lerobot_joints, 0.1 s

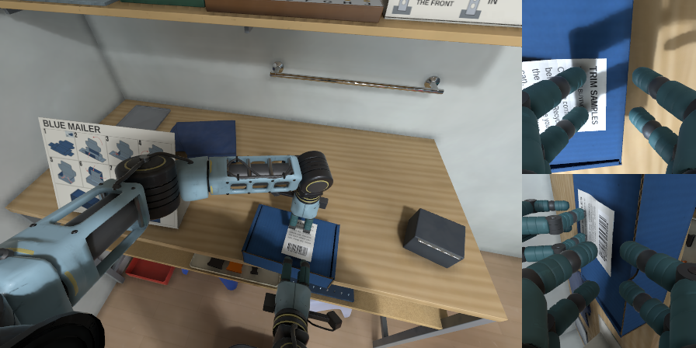R joints 15 24 -89 122 -45 -94 -97, 331 -12 941, 87 3 -50, -50 -1 -87, 16, tips 19 -16 131, 19 16 131, -19 16 131, -19 -16 131. L joints 67 11 -87 80 61 -82 -114, 483 -13 925, 13 -1 -99, 99 -6 13, 34, tips 19 25 131, 19 -25 131, -19 -25 131, -19 25 131. Torso joints 799. Base. Camera 126 18 1496, 64 16 -75, 24 -97 0
{"right_j1.pos": 14.9, "right_j2.pos": 24.2, "right_j3.pos": -88.8, "right_j4.pos": 122.4, "right_j5.pos": -44.9, "right_j6.pos": -93.5, "right_j7.pos": -97.1, "right_grip.pos": 14, "right_thumb_x.pos": 18.7, "right_thumb_y.pos": -16.1, "right_thumb_z.pos": 130.8, "right_index_x.pos": 18.6, "right_index_y.pos": 16.0, "right_index_z.pos": 130.8, "right_middle_x.pos": -18.6, "right_middle_y.pos": 16.3, "right_middle_z.pos": 131.1, "right_ring_x.pos": -18.6, "right_ring_y.pos": -16.2, "right_ring_z.pos": 131.3, "left_j1.pos": 67.0, "left_j2.pos": 11.4, "left_j3.pos": -86.8, "left_j4.pos": 80.3, "left_j5.pos": 61.2, "left_j6.pos": -81.6, "left_j7.pos": -113.6, "left_grip.pos": 30, "left_thumb_x.pos": 18.9, "left_thumb_y.pos": 25.1, "left_thumb_z.pos": 131.0, "left_index_x.pos": 18.6, "left_index_y.pos": -25.0, "left_index_z.pos": 130.8, "left_middle_x.pos": -18.6, "left_middle_y.pos": -25.4, "left_middle_z.pos": 130.9, "left_ring_x.pos": -18.6, "left_ring_y.pos": 25.4, "left_ring_z.pos": 130.9, "t1.pos": 798.7, "forward.pos": 0.0, "left.pos": 0.0, "turn_left.pos": 0.0}

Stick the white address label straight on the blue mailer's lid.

{"right_j1.pos": 14.8, "right_j2.pos": 24.2, "right_j3.pos": -89.3, "right_j4.pos": 122.1, "right_j5.pos": -45.7, "right_j6.pos": -93.6, "right_j7.pos": -97.0, "right_grip.pos": 14, "right_thumb_x.pos": 18.7, "right_thumb_y.pos": -15.8, "right_thumb_z.pos": 131.6, "right_index_x.pos": 18.6, "right_index_y.pos": 15.6, "right_index_z.pos": 131.4, "right_middle_x.pos": -18.6, "right_middle_y.pos": 17.0, "right_middle_z.pos": 131.1, "right_ring_x.pos": -18.6, "right_ring_y.pos": -17.1, "right_ring_z.pos": 131.4, "left_j1.pos": 66.5, "left_j2.pos": 11.3, "left_j3.pos": -87.5, "left_j4.pos": 80.1, "left_j5.pos": 60.2, "left_j6.pos": -80.7, "left_j7.pos": -113.2, "left_grip.pos": 36, "left_thumb_x.pos": 18.9, "left_thumb_y.pos": 24.6, "left_thumb_z.pos": 131.2, "left_index_x.pos": 18.6, "left_index_y.pos": -31.4, "left_index_z.pos": 132.2, "left_middle_x.pos": -18.6, "left_middle_y.pos": -29.8, "left_middle_z.pos": 132.2, "left_ring_x.pos": -18.6, "left_ring_y.pos": 26.3, "left_ring_z.pos": 131.1, "t1.pos": 798.1, "forward.pos": -0.1, "left.pos": -0.1, "turn_left.pos": 0.0}
